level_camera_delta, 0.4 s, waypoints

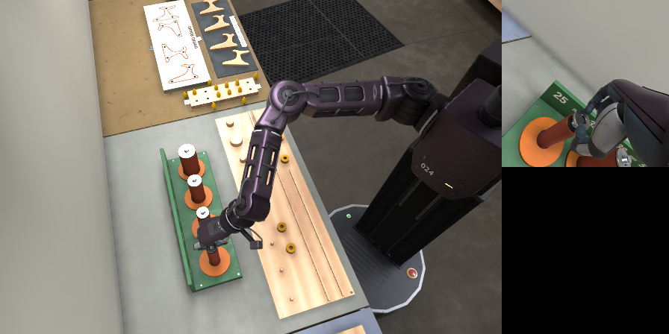R -98 893 306, -10 100 0, -96 -10 -27, 12, tips 14 22 91, 14 55 93, 5 38 53, -8 36 47, -18 35 43. Base. Camera 1028, 1 85 52, 100 -1 0

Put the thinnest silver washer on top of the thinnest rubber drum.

R500509499500500499488t500509497i502487493m500500500r500499501l501499501 B500500500
